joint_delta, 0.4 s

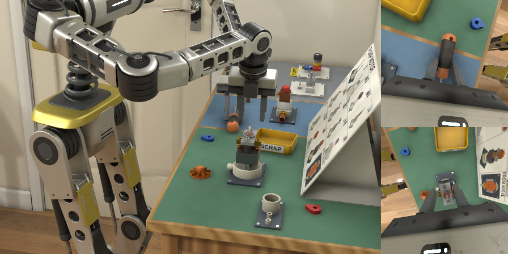R joints 75 16 -72 79 -99 91 -44, 488 -14 154, -5 20 -98, 97 23 0, 41. L joints 76 75 -114 117 -92 33 -37, 345 236 21, 16 -47 -87, -95 -32 0, 30. Torso joints 472. Base. Camera 944 -1324 753, -39 82 -42, 90 43 1

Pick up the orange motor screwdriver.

R499511524509526496491507 L516523515522519525492470 B500500500
